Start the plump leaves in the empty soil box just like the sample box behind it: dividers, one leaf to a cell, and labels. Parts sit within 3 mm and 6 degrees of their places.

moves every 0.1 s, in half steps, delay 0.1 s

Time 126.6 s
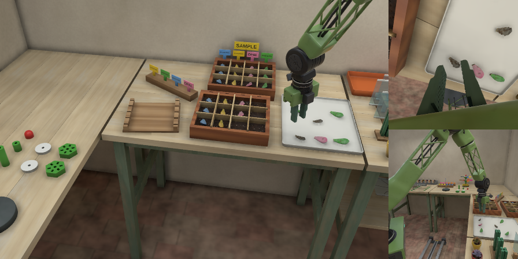C537 R595695514509599506584490554028e618535454

R594532465500462498500
R559544479500476498500
R525544491
R504528498
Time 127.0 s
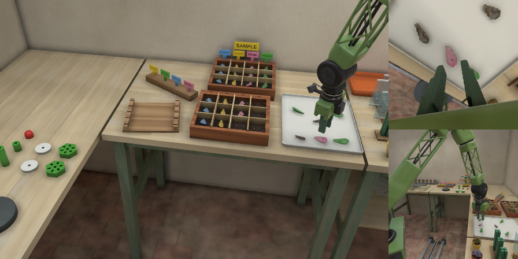C537 R614701507508599509566488574028e627533455

R502510500500500500500
hold
hold
R500518500
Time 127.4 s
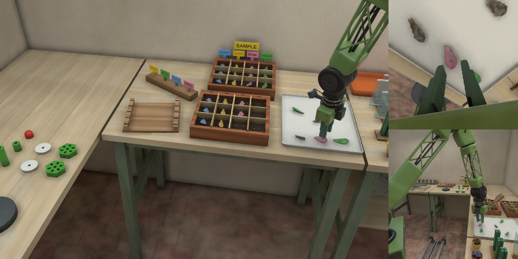C537 R615704507508599510566487574028e626536458

R498534498
R498540500
R500532500
R500520500
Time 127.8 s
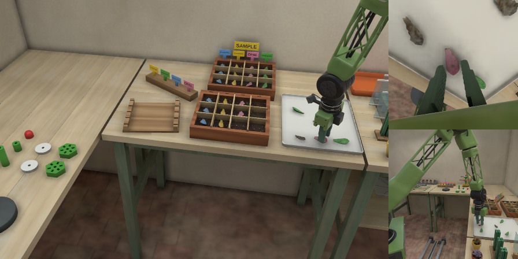C537 R614710507508599509566487574028e625539462

hold
R500504500
hold
R500504502500500500497
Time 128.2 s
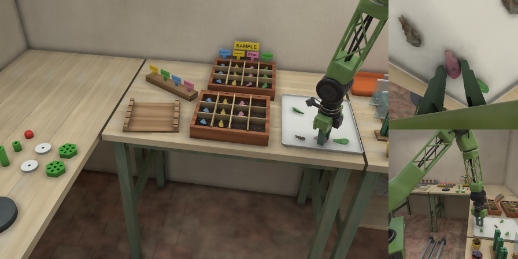C537 R614712506508599510566488574027e624541463

hold
hold
hold
R500502502500502498497
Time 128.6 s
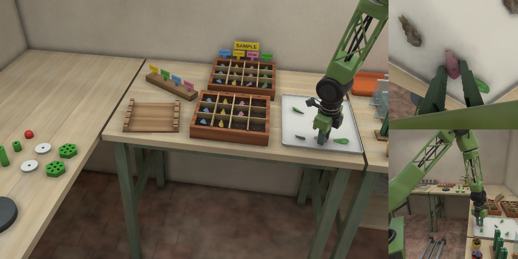C537 R614713507508599509566488574024e624541464

hold
hold
hold
R500490500
R502470500
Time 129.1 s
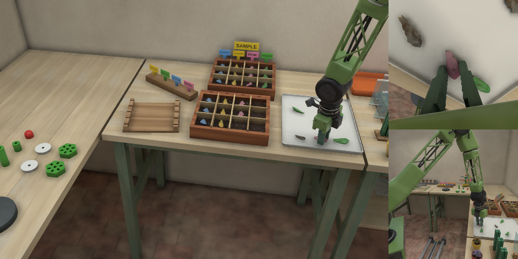C537 R614713507509599509566487574022e624542464

R492442502500502500500
R478418503500508500500
R448424505500520502500
R411454509500536502500
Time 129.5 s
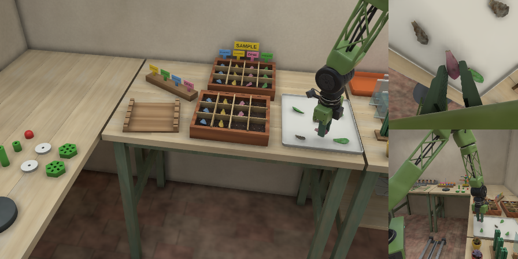C537 R612702507509599509568487572022e625534456

R385486512498546502500
R377498513498548502500
R381498513498548504500
R379502513498548504500
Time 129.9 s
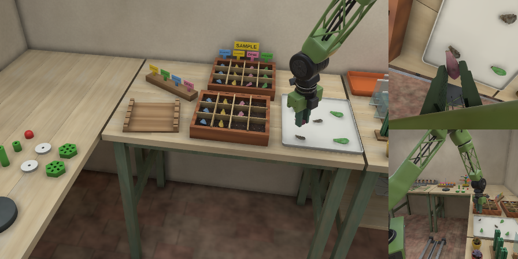C537 R590695509510599505587489548022e614535451

R379502513500548504500
R377502511500548504500
R379500513500548504500
R383500514500546504500
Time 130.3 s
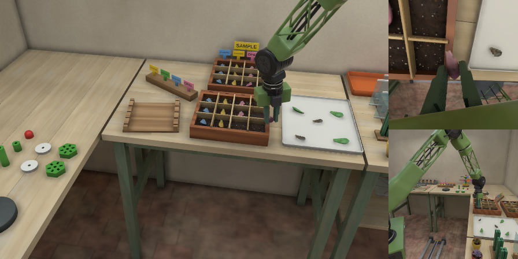C537 R564695512509600501599491515022e600542452

R401500511500538504500
R427500508502528502500
R458500506502518502500
R482502503
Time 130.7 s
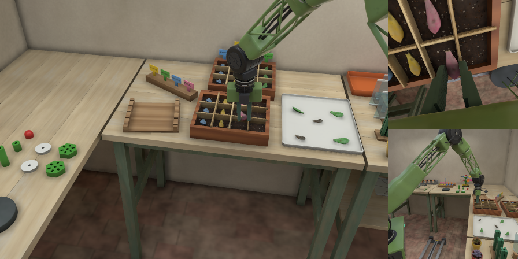C537 R543695514507600499599493486022e589549452

hold
hold
hold
R500514500
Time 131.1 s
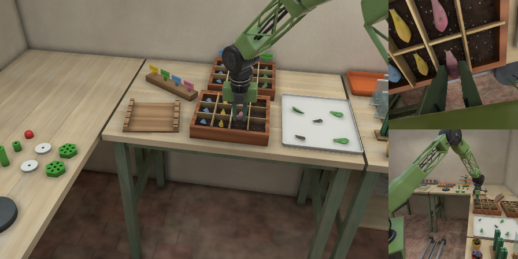C537 R541696514506600499598494483022e588550452

R500528498
R500536500
R500532500
R500526500
